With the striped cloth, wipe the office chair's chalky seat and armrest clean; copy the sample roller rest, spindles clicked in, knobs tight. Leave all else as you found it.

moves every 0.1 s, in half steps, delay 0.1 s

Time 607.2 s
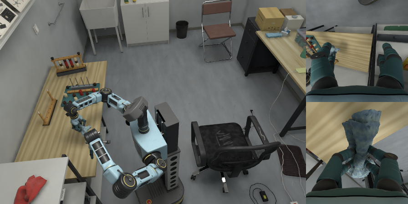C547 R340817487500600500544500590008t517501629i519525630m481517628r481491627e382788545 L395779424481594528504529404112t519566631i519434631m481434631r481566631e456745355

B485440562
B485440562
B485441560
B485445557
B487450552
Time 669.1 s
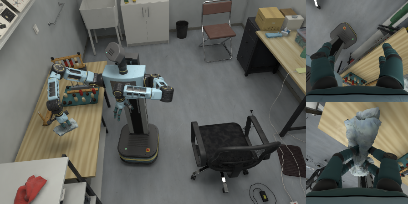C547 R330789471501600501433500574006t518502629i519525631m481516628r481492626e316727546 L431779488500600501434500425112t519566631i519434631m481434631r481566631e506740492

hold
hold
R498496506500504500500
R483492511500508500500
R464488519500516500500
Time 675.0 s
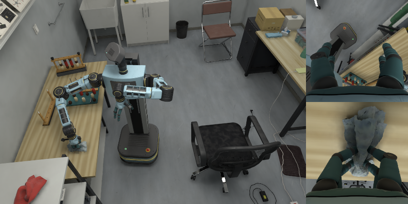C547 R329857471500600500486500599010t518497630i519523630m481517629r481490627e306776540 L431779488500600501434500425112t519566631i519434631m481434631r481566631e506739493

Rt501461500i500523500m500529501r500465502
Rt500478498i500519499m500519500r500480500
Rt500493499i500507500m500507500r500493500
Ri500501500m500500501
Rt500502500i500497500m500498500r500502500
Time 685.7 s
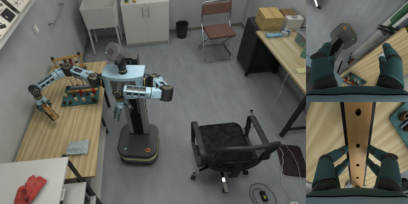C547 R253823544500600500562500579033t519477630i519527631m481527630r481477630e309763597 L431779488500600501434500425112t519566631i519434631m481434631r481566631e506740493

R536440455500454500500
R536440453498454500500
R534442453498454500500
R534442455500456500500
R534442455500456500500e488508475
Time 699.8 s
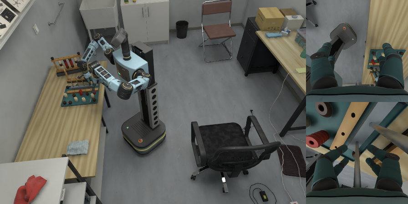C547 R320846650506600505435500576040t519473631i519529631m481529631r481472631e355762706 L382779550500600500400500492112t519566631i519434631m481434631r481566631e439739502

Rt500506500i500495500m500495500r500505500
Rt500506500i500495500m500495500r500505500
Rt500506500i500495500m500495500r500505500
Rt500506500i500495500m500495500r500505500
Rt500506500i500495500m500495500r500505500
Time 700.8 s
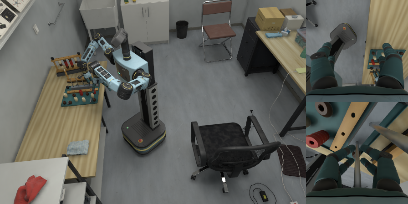C547 R320846650506600505435500576009t519490632i519515631m481515631r481486631e355762706 L382779550500600500400500492112t519566631i519434631m481434631r481566631e439739502

Rt500500499i500495500m500495500r500505500
Ri500499500m500495500r500505500
Rm500495500r500505500
Ri500501500m500495500r500505500
Rt500502499i500497499m500498499r500502499
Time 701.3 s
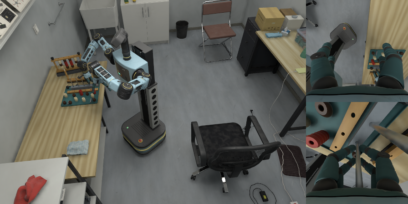C547 R320846650506600505435500576007t519490631i519513631m481508631r481493631e355762706 L382779550500600500400500492112t519566631i519434631m481434631r481566631e439739502

Rt500505498i500492497m500494497r500506497
Rt500507497i500488495m500491495r500509495
R502496500i500489496
R504482500
R504464498
R502444498
R500428500
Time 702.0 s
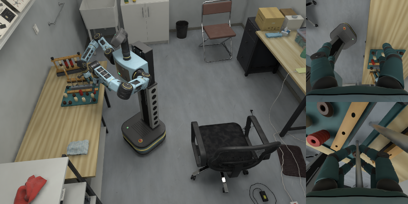C547 R321842650506600505435500576003t519491631i519511631m481506630r481495630e357761707 L382779550500600500400500492112t519566631i519434631m481434631r481566631e439740502

R491414507
R477410516
R449424534500498498500
R426446548
R409478557500496500500e479514490
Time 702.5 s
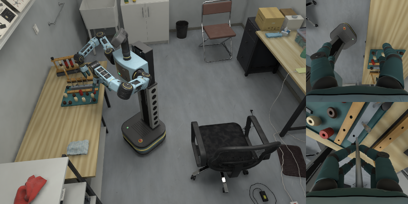C547 R315825653506600505434501575003t519491631i519511631m481506630r481495630e360760709 L382779550500600500400500492112t519566631i519434631m481434631r481566631e439740502

R405502560502496500500
R405522562502496500500
R407534563502496502500
R407540561502496502500
R407542561502496504500
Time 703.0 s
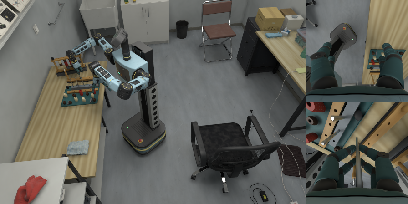C547 R293828667508600505432502574003t519491631i519511631m481506630r481495630e352763705 L382779550500600500400500492112t519566631i519434631m481434631r481566631e439739501

R407542561502496504500
R411540559502496504500
R424534550502496502500
R445524538
R470514524
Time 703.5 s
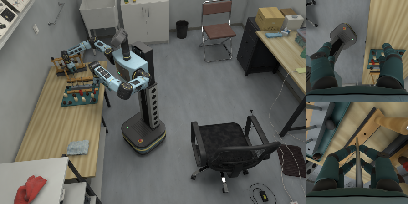C547 R274836679508600505430502572003t519491631i519511631m481506630r481495630e342768696 L382779550500600500400500492112t519566631i519434631m481434631r481566631e439739501

hold
R500500504
R502498500
hold
R502498500502500502500
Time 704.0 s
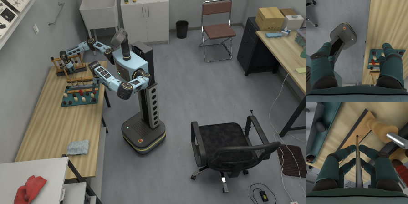C547 R271838681507600506430501571003t519491631i519511631m481506630r481495630e341768695 L382779550500600500400500492112t519566631i519434631m481434631r481566631e439739501

R502502498
R502506498502500504500
R502508498
R504508500502500502500
R504508500502500502500
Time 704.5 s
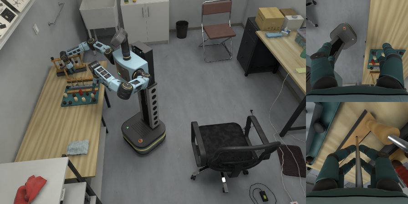C547 R271839681505600507430499571003t519491631i519511631m481506630r481495630e341768695 L382779550500600500400500492112t519566631i519434631m481434631r481566631e439739501

R504508498
R502510498
R502510498
R502510500
R502510500
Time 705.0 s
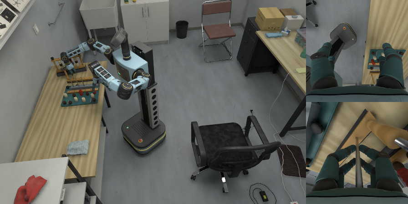C547 R271842681505600507430498571003t519491631i519511631m481506630r481495630e341769695 L382779550500600500400500492112t519566631i519434631m481434631r481566631e439739501

R504512500
R504512500
R502512500
R502510500
R502510500
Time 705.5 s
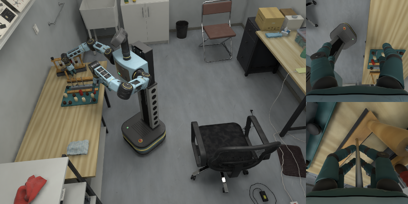C547 R271845681505600507430498571003t519491631i519511631m481506630r481495630e340769694 L382779550500600500400500492112t519566631i519434631m481434631r481566631e439739501

R504508500
R504508500
R502498500
hold
hold
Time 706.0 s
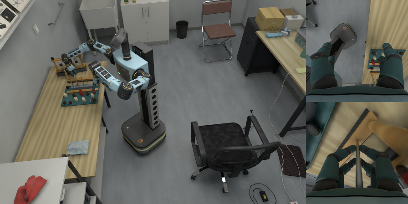C547 R271845681504600507430498571003t519491631i519511631m481506630r481495630e340769694 L382779550500600500400500492112t519566631i519434631m481434631r481566631e439739502

hold
hold
hold
R502500500
R502504500
R502508500
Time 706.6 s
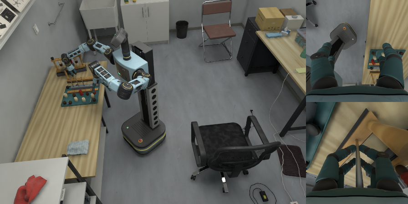C547 R271845681504600507430498571003t519491631i519511631m481506630r481495630e340769694 L382779550500600500400500492112t519566631i519434631m481434631r481566631e439739501

R504510500
R502510500
R502512500
hold
hold
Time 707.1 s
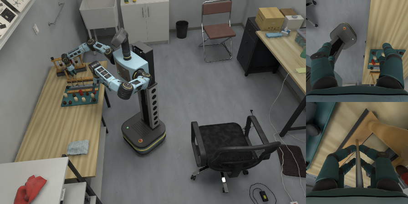C547 R271846681504600507430498571003t518491630i519511631m481506630r481495630e340769694 L382779550500600500400500492112t519566631i519434631m481434631r481566631e439739502

hold
R500500500500500500500
hold
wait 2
R502498500
hold
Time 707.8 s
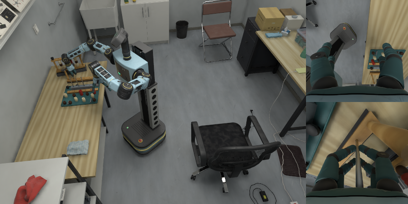C547 R271846681504600507430498571003t518491631i519511631m481506630r481495630e340769695 L382779550500600500400500492112t519566631i519434631m481434631r481566631e439739502

hold
hold
Rm500493496r500507496
R502498500m500494496r500506496
Rt500506498
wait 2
Rt500504499i500494498m500497499r500503499
Rt500501500i500499500m500501500r500499500
Rt500498500i500502500m500504500r500496500
Rt500496500i500504500m500506500r500494500
Rt500492499i500507499m500509500r500490500
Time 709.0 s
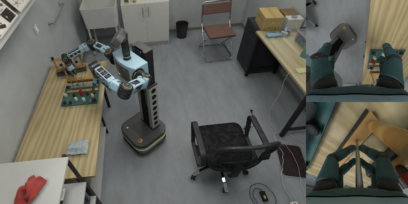C547 R271845681504600507430498571008t518489631i519513631m481510630r481491630e340769695 L382779550500600500400500492112t519566631i519434631m481434631r481566631e439739501

Rm500508501r500491501
Ri500504500m500506501r500493501
Ri500501500
R504496500t500500501
R502486500
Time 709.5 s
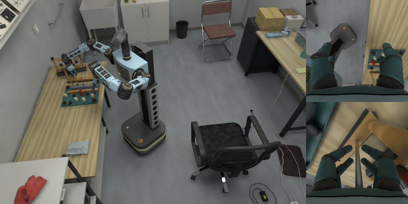C547 R271845681504600507430498571020t518482631i519518631m481518630r481482631e340769695 L382779550500600500400500492112t519566631i519434631m481434631r481566631e439739501

R502466500500500498500
R502432498
R502402498
R504382498
R513382491
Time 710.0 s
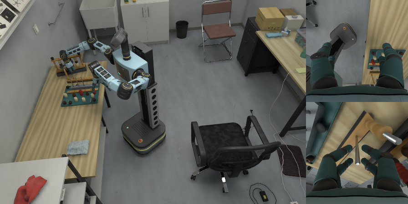C547 R271830681504600507430498571019t518482631i519518631m481518631r481482631e342767697 L382779550500600500400500492112t519566631i519434631m481434631r481566631e439739501

R534400473
R558430451500502498500
R580462432500504498500
R593486421500506498500
R599500416498506496500
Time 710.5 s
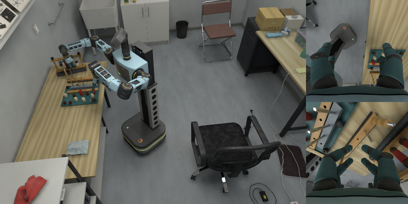C547 R285816668504600507432497573019t518482631i519518631m481518631r481482631e348763702 L382779550500600500400500492112t519566631i519434631m481434631r481566631e439739501

R601506414e521498516
R601508414496506496500
R595508419
R580506434498504496500
R560504453498504496500
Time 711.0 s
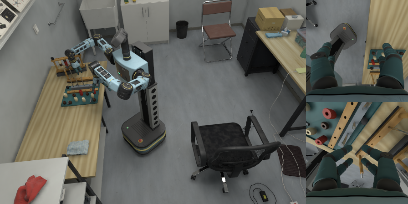C547 R303818652505600507434498575019t518482631i519518631m481518631r481482631e352762705 L382779550500600500400500492112t519566631i519434631m481434631r481566631e439740502

R534502473
hold
hold
hold
R506540498
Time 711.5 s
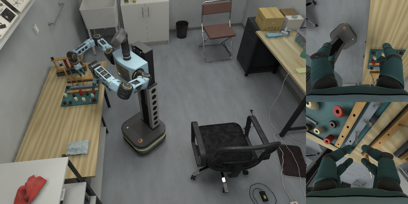C547 R307818649507600506435500576019t518482631i519518631m481518631r481482631e352762704 L382779550500600500400500492112t519566631i519434631m481434631r481566631e439740502

R508582499498500500500
R506612498
R504614500
R504598500
R506576500
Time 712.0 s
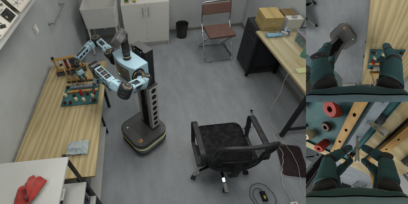C547 R307839649508600506435501576019t518482631i519518631m481518631r481482631e349763703 L382779550500600500400500492112t519566631i519434631m481434631r481566631e439740502

R504548500
R504526498
hold
hold
hold
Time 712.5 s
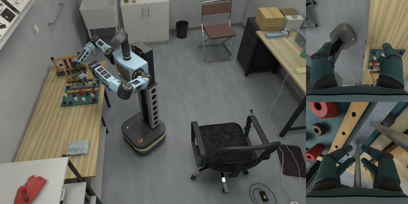C547 R307846648507600505435501576019t518482631i519518631m481518631r481482631e348764702 L382779550500600500400500492112t519566631i519434631m481434631r481566631e439740502

Rt500506499i500495500m500496500r500504500
hold
hold
Rt500504500i500495500m500496500r500504500
Rt500504500i500495500r500504500
Rt500504500m500496500
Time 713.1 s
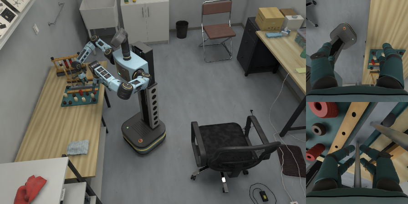C547 R307846648507600505435501576007t518489631i519513631m481514631r481487631e348764702 L382779550500600500400500492112t519566631i519434631m481434631r481566631e439740502

Rt500504501i500501500m500496501r500504501
Rt500499500r500504500
Rm500496500r500504500
Rm500495500r500505500
Rt500503499i500496499m500498499r500502499
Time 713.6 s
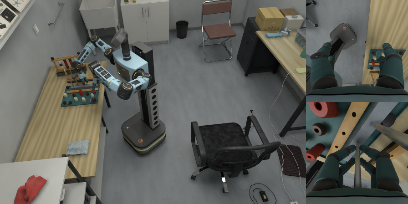C547 R307846648507600505435501576007t518490631i519513631m481508631r481492631e348764702 L382779550500600500400500492112t519566631i519434631m481434631r481566631e439740502

Rt500507498i500491497m500494497r500505497
Rt500508497i500489495m500491495r500508495
Ri500490496m500492496
Rr500507497
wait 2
R502482500
R502462500
R502438500
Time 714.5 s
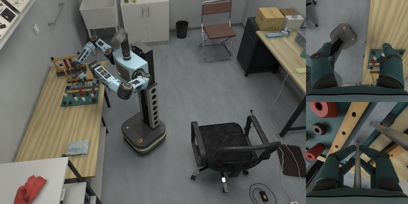C547 R307842649507600505435501576003t518492631i519512631m481506630r481494630e349764702 L382779550500600500400500492112t519566631i519434631m481434631r481566631e439740502

R504422504e517496513
R506418521500510500500
R509422541500522500500
R511434561500534500500
R514444575500542500500
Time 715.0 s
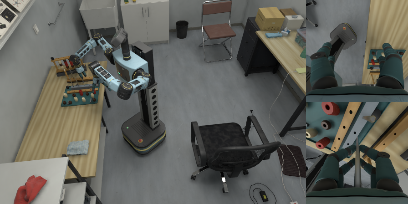C547 R308827654507600504443501582003t518492631i519512631m481506630r481494630e357761707 L382779550500600500400500492112t519566631i519434631m481434631r481566631e439739501

R515450582502546500500
R517454584502546498500
R515458582502546498500
R514468579500546500500
R512490571500542500500e545496512
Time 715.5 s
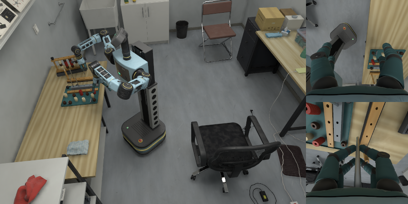C547 R311818672508600501475501597003t518492631i519512631m481506630r481494630e371757713 L382779550500600500400500492112t519566631i519434631m481434631r481566631e439739501

R511520561502536500500
R509562543502522500500
R506594525
R505598510
R506580502
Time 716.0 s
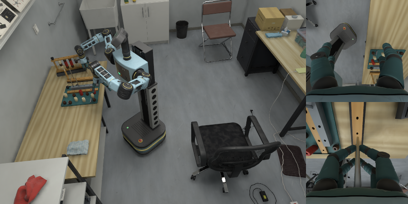C547 R312831681509600500491500600003t518492631i519512631m481506630r481494630e374757713 L382779550500600500400500492112t519566631i519434631m481434631r481566631e439740501

R504548498e490510499
R504520498
hold
R504498500500500500500
hold
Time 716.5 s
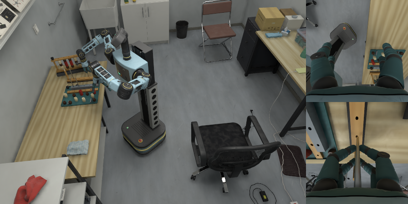C547 R313838681509600501491500600003t518492631i519512631m481506630r481494630e373758713 L382779550500600500400500492112t519566631i519434631m481434631r481566631e439739501

R502498500
R502502498
R504506496
R504508496
R504508496
R504508496
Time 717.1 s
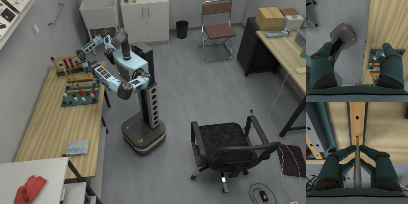C547 R313839681509600501491500600003t518492631i519512631m481506630r481494630e372758713 L382779550500600500400500492112t519566631i519434631m481434631r481566631e439739501

R504508498
R504510498
R504512500
R502512500
R502512500
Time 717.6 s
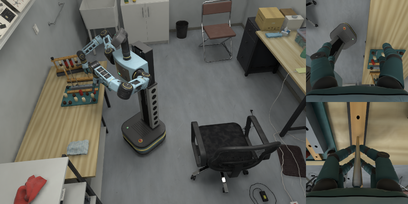C547 R313842681509600501491500600000t518495629i519508630m481506630r481494630e371758713 L382779550500600500400500492112t519566631i519434631m481434631r481566631e439739501

R502512500t500503499
R502512500t500501502i500499502m500498501r500502501
hold
Ri500497501
Rt500502499i500497499m500497499r500503499
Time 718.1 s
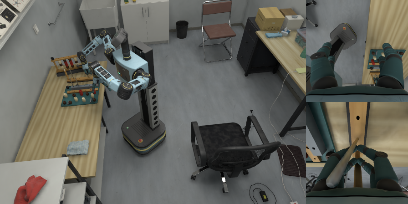C547 R313844681509600501491500600000t518495632i519509632m481507632r481493632e370758713 L382779550500600500400500492112t519566631i519434631m481434631r481566631e439739501

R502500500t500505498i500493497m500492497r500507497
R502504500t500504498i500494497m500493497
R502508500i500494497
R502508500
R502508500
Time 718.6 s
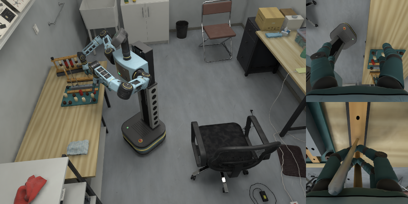C547 R313845681509600501491500600000t518496631i519508631m481506632r481494631e370759713 L382779550500600500400500492112t519566631i519434631m481434631r481566631e439739501

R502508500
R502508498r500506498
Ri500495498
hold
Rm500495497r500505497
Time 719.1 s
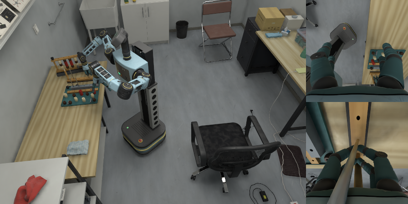C547 R313847681509600501491500600000t518496631i519508631m481506632r481494632e369759712 L382779550500600500400500492112t519566631i519434631m481434631r481566631e439739501

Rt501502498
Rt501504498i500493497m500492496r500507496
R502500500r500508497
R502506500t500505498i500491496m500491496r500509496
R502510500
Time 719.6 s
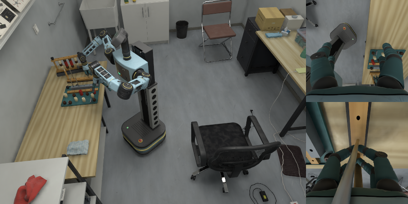C547 R313847681509600501491500600000t518495630i519508631m481506631r481494631e369759712 L382779550500600500400500492112t519566631i519434631m481434631r481566631e439739502

R502512500t500506498i500490496m500490496r500510496
R502512500
R502510500t500506498i500491496m500489495r500511495
R500510500
Ri500490496
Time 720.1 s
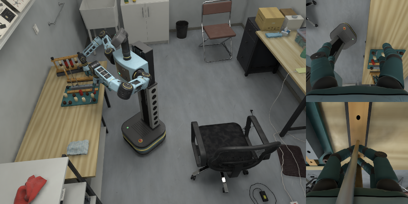C547 R313849681509600501491500600000t518496631i519507631m481506631r481494631e368759712 L382779550500600500400500492112t519566631i519434631m481434631r481566631e439739502

hold
hold
R500504500
R500508500
R502514500
R500514500
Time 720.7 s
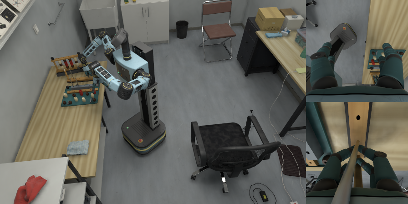C547 R313850681508600501491500600000t518497631i519506631m481506631r481494631e368759712 L382779550500600500400500492112t519566631i519434631m481434631r481566631e439739502

R500514500
R500512500
R500512500
hold
hold
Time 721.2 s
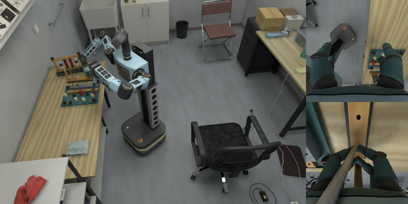C547 R313852681508600501491500600000t517496631i519506631m481506631r481494631e367759712 L382779550500600500400500492112t519566631i519434631m481434631r481566631e439739502

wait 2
R500504500i500491496r500510496
R500500500t501499499i500497498m500496498r500503498
R500496500t501490500i500506499m500506499r500493499
R500492500t501486500i500511500m500512500r500488500
R500486500t501486501i500513501m500513500
R502480500
